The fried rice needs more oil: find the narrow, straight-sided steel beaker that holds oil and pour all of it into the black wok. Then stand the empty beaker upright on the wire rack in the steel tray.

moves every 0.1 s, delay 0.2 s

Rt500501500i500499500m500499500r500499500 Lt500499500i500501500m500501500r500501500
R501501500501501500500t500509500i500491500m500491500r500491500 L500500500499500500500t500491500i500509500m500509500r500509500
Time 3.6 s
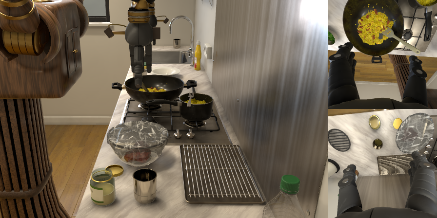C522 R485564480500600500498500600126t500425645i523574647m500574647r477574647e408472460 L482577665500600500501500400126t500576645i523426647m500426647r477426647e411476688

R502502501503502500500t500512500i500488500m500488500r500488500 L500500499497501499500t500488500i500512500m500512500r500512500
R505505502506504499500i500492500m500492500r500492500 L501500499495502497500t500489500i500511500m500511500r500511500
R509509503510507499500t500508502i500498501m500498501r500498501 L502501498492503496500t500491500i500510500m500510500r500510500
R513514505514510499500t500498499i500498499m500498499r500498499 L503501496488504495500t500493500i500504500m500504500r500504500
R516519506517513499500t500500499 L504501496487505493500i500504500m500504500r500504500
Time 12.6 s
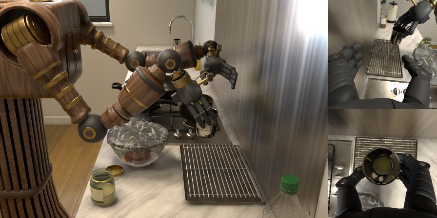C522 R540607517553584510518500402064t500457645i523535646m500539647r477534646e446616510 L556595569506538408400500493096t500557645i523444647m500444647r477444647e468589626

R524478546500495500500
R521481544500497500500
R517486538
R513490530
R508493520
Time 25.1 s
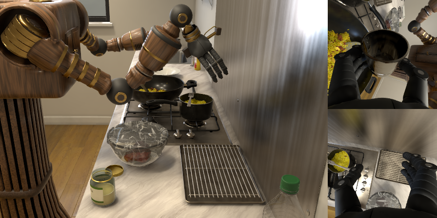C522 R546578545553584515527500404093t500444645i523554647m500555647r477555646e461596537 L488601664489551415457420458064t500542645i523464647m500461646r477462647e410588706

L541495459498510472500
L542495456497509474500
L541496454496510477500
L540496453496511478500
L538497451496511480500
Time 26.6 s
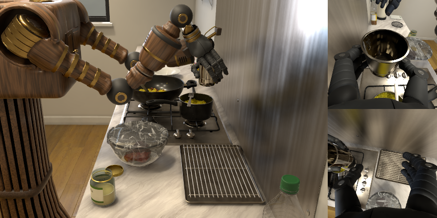C522 R546578545553584515527500404093t500444645i523554647m500555647r477555646e461596537 L550594581496538408400499503063t500542645i523464647m500461646r477462647e468590633

L514512447500493500500
L508514455500495500500
L504514466500496500500
L501511478
L500507487
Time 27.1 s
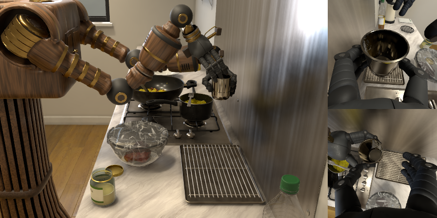C522 R546578545553584515527500404093t500444645i523554647m500555647r477555646e461596537 L557601554505537407400500495063t500542645i523464647m500461646r477462647e469586618

L500503495
hold
hold
hold
hold
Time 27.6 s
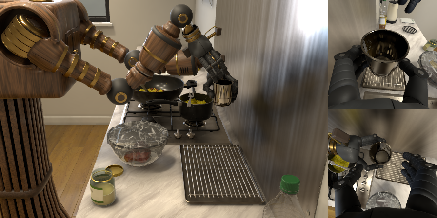C522 R546578545553584515527500404093t500444645i523554647m500555647r477555646e461596537 L557603550505537407400500494063t500542645i523464647m500461646r477462647e469586615

hold
hold
hold
hold
hold
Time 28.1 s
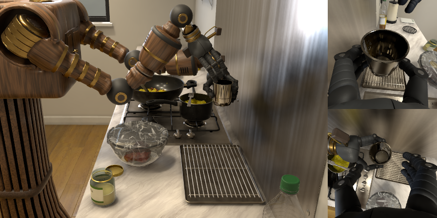C522 R546578545553584515527500404093t500444645i523554647m500555647r477555646e461596537 L557603550506537407400500494063t500542645i523464647m500461646r477462647e469586615

hold
hold
hold
hold
hold
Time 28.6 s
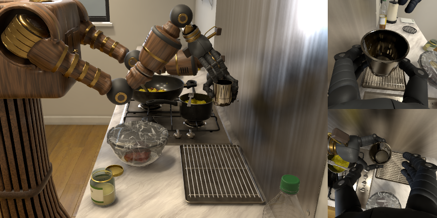C522 R546578545553584515527500404093t500444645i523554647m500555647r477555646e461596537 L557603550506537407400500494063t500542645i523464647m500461646r477462647e469586616

hold
hold
hold
hold
hold
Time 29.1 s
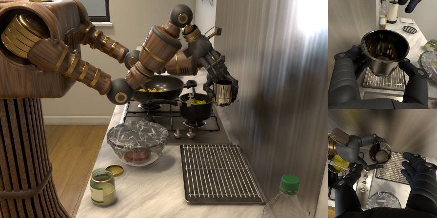C522 R546578545553584515527500404093t500444645i523554647m500555647r477555646e461596537 L557603550506537407400500494063t500542645i523464647m500461646r477462647e469586616

hold
hold
hold
hold
hold
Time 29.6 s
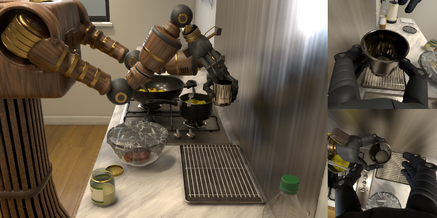C522 R546578545553584515527500404093t500444645i523554647m500555647r477555646e461596537 L557603550506537407400500494063t500542645i523464647m500461646r477462647e469586616

hold
hold
hold
hold
hold
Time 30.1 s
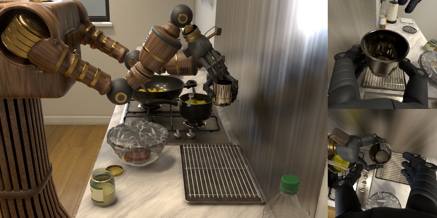C522 R546578545553584515527500404093t500444645i523554647m500555647r477555646e461596537 L557603550506537407400500494063t500542645i523464647m500461646r477462647e469586616

hold
hold
hold
hold
hold
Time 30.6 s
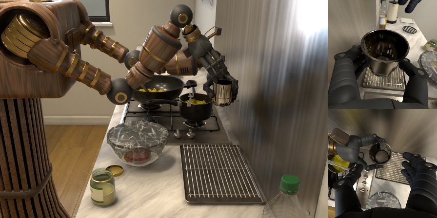C522 R546578545553584515527500404093t500444645i523554647m500555647r477555646e461596537 L557603550506537407400500494063t500542645i523464647m500461646r477462647e469586616

hold
hold
hold
hold
hold
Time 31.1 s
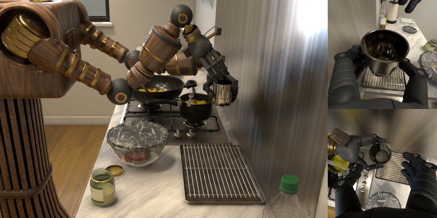C522 R546578545553584515527500404093t500444645i523554647m500555647r477555646e461596537 L557603550506537407400500494063t500542645i523464647m500461646r477462647e469586616

hold
hold
hold
hold
hold
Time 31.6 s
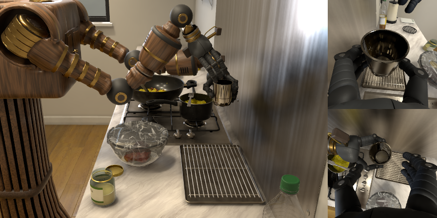C522 R546578545553584515527500404093t500444645i523554647m500555647r477555646e461596537 L557603550506537407400500494063t500542645i523464647m500461646r477462647e469586616

hold
hold
hold
hold
hold
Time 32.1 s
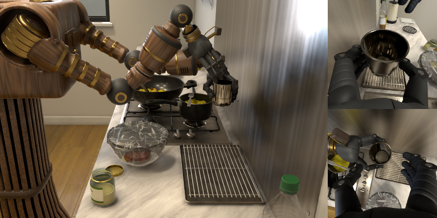C522 R546578545553584515527500404093t500444645i523554647m500555647r477555646e461596537 L557603550506537407400500494063t500542645i523464647m500461646r477462647e469586616

hold
hold
hold
hold
hold
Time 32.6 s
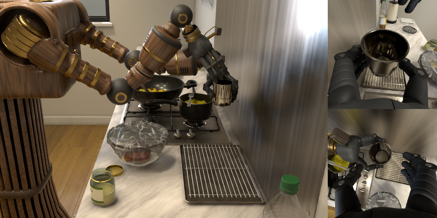C522 R546578545553584515527500404093t500444645i523554647m500555647r477555646e461596537 L557603550506537407400500494063t500542645i523464647m500461646r477462647e469586616

hold
hold
hold
hold
hold
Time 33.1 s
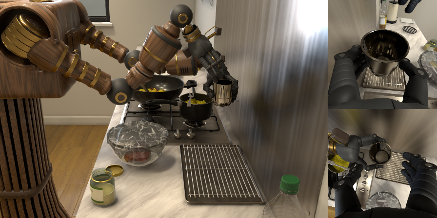C522 R546578545553584515527500404093t500444645i523554647m500555647r477555646e461596537 L557603550506537407400500494063t500542645i523464647m500461646r477462647e469586616

hold
hold
hold
hold
hold
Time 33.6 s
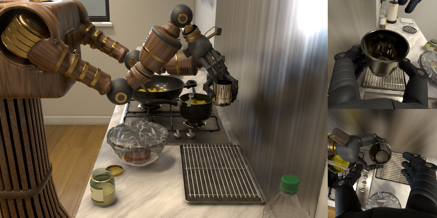C522 R546578545553584515527500404093t500444645i523554647m500555647r477555646e461596537 L557603550506537407400500494063t500542645i523464647m500461646r477462647e469586616

hold
hold
hold
hold
hold
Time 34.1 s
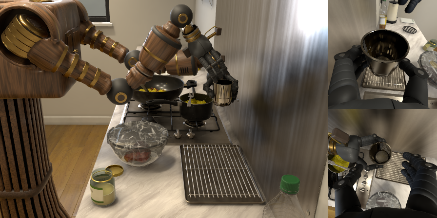C522 R546578545553584515527500404093t500444645i523554647m500555647r477555646e461596537 L557603550506537407400500494063t500542645i523464647m500461646r477462647e469586616

hold
hold
hold
hold
hold
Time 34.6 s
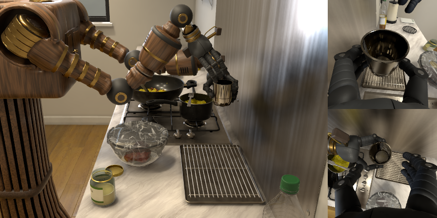C522 R546578545553584515527500404093t500444645i523554647m500555647r477555646e461596537 L557603550506537407400500494063t500542645i523464647m500461646r477462647e469586616

hold
hold
hold
hold
hold
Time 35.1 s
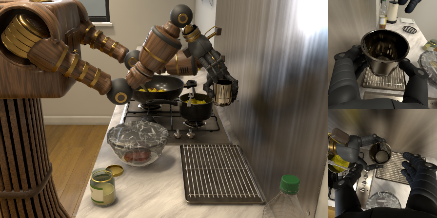C522 R546578545553584515527500404093t500444645i523554647m500555647r477555646e461596537 L557603550506537407400500494063t500542645i523464647m500461646r477462647e469586616

hold
hold
hold
hold
hold
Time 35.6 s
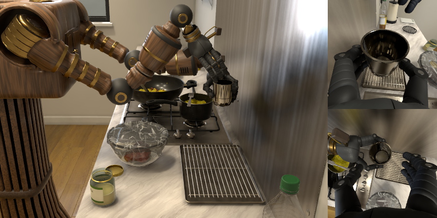C522 R546578545553584515527500404093t500444645i523554647m500555647r477555646e461596537 L557603550506537407400500494063t500542645i523464647m500461646r477462647e469586616

hold
hold
hold
R502505503t500504500i500499500r500498500
R505512506499501500500t500508500i500497500m500498500r500496500
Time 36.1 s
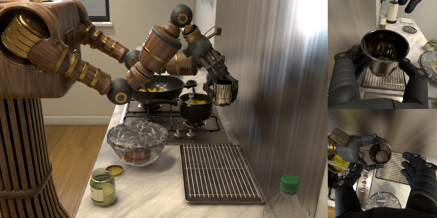C522 R546578545553584515527500404093t500444645i523554647m500555647r477555646e461596537 L557603550506537407400500494063t500542645i523464647m500461646r477462647e469586616

R511522508t500504500i500499500m500500499r500498500
R516530509t500507500i500497500m500497500r500497500
R516529507500501500500t500511500i500495500m500495500r500494501
R513522505t500499500i500497500m500496500r500496500
R508513502t500505500i500490500m500489500r500489500
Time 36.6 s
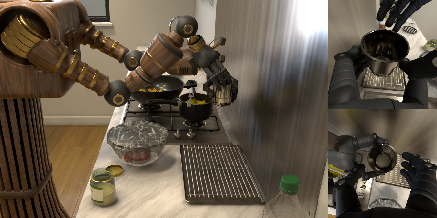C522 R552589549552584514526500404085t500450645i523552647m500553647r477552646e459598539 L557603550506537407400500494063t500542645i523464647m500461646r477462647e469586616

R503506501t500505500i500488500m500488500r500488500
Ri500488500m500488500r500488500
R499499500t500506500i500495500m500495500r500495500
Rt500496500i500495500m500501500r500495500
Rt500506500i500497500m500497500r500497500
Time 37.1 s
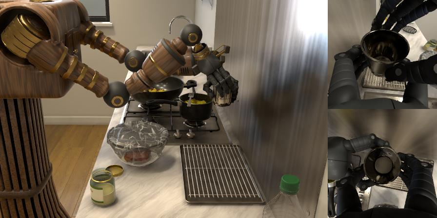C522 R555595549553584513525500403068t500457645i523539647m500542647r477538647e458599539 L557603550505537407400500494063t500542645i523464647m500461646r477462647e469586615

Rt500520497i500490499m500489499r500490499
R500500502t500534492i500484497m500482498r500484497
Rt500535490i500481496m500481497r500482496
Rt500535489i500479495m500478496r500479495
Ri500479496
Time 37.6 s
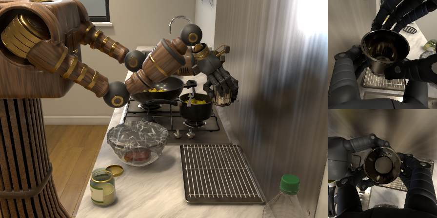C522 R555595550553584514526500403065t500459645i523537647m500542647r477536647e458599539 L557603550506537407400500494063t500542645i523464647m500462646r477462647e469586616

Rr500479496
hold
hold
R499499499
hold
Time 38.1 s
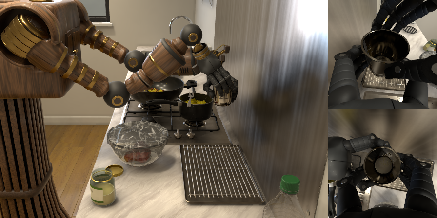C522 R555595550553584514526500403064t500460645i523537646m500541647r477536646e458599539 L557603551506537407400500494063t500543645i523464647m500462646r477463647e469586616

hold
hold
hold
hold
L498499500t500481497i500510499m500511499r500511499
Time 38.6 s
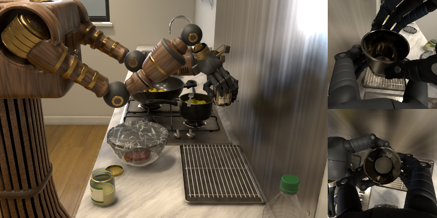C522 R556595550552584514526500403064t500459645i523537646m500541646r477536646e458599539 L557603550506537407400500494063t500542645i523464647m500462646r477463647e469586616

Lt500501500i500501500m500501500r500501500
Lt500501500i500499500m500499500r500499500
R501500499 Lt500502500i500497500m500497500r500497500
Lt500503500i500496500m500496500r500496500
Lt500507500i500489500m500492500r500491500
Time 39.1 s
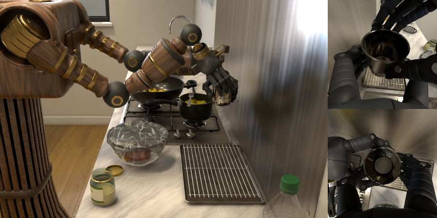C522 R555595550553584514526500403064t500459645i523537646m500541646r477536646e458599539 L557603550506537407400500494068t500545645i523462647m500460646r477461647e469586616

L499499500t500508500i500489500m500492500r500491500
Lt500504500i500492500m500494500
R499499501 L499499501r500497500
hold
L500499502t500502500i500497500m500497500r500497500
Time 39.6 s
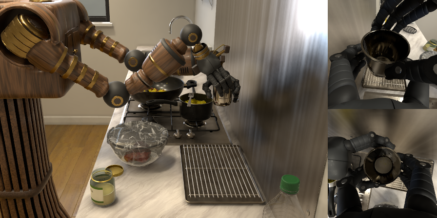C522 R555595550553584514526500403064t500459645i523537646m500541646r477536646e458599539 L557603550506537407400500494082t500551645i523452647m500452646r477451647e469586615

L500498503
L499495510m500497500
L498491522
R499500498500499500500 L497488530t500501500
R498502495500498500500 L497486533
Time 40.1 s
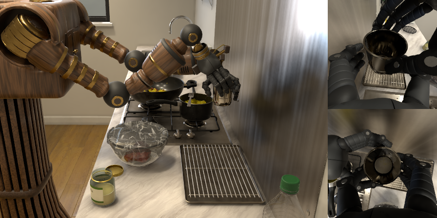C522 R555595550553584514526500403064t500459645i523537646m500541646r477536646e458599539 L557601555506538408400500494087t500553645i523449647m500448647r477449647e468587618

R500501492500496500500 L498488529t500504500i500496500m500497500r500496500
R504496489501493500500 L498491518
R508500489501494500500 L498494509
R512514493500499500500 L500498504
R508530494500502500500
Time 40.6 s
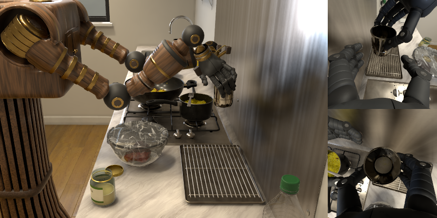C522 R557595545551584519534500406064t500459645i523537646m500541646r477536646e460599532 L555595568506537407400500494093t500556645i523446647m500446647r477445647e468589625

R499541489500503500500
R493546484500503500500
R490547481500502499500
R490548481500502499500
R491549483500502500500
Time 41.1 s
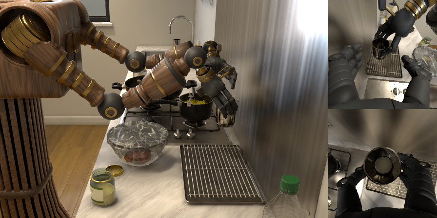C522 R557618539552584516530500405064t500459645i523537646m500541646r477536646e451610526 L556595569506537407400500494093t500556645i523445647m500446647r477445647e468589625

R494544489500502500500
R497534495
R498522498
R499511500
R499504500
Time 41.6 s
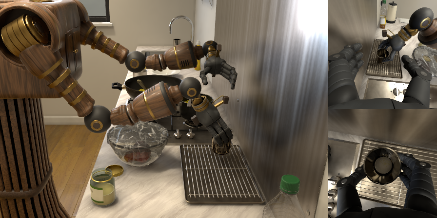C522 R555638533552584515527500404064t500459645i523537646m500541646r477536646e443617522 L556595568506537407400500494093t500556645i523445647m500446647r477445647e468589625

hold
hold
hold
hold
hold
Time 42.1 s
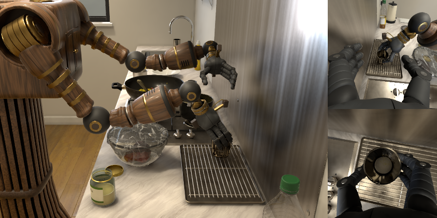C522 R555641533552584515527500404064t500459645i523537646m500541646r477536646e442618522 L556596568506537407400500494093t500556645i523445647m500446647r477445647e468589625

R499498500 L499499500
R500498498 L501499498
L501499497
R500499499
hold
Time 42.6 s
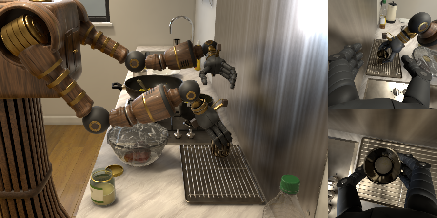C522 R554640533552584515527500404064t500459645i523537646m500541646r477536646e442618522 L556595568505537407400500494093t500556645i523445647m500446647r477445647e468589625

hold
L499500501
R500501501 L500500501
R500504501 L500500501
R499505500
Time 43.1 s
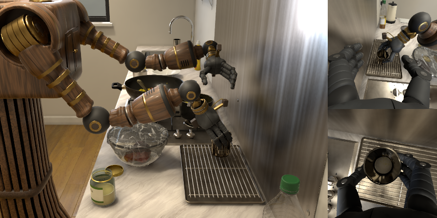C522 R554640533552584515527500404064t500459645i523537646m500541646r477536646e442618522 L556595568506537407400500494093t500556645i523445647m500446647r477445647e468589625

R499504500
R499504500
R499505500t500528494i500484497m500483498r500484497
Rt500511499i500494500m500493500r500494500
R500500500500500500500t500499500i500501500m500501500r500501500
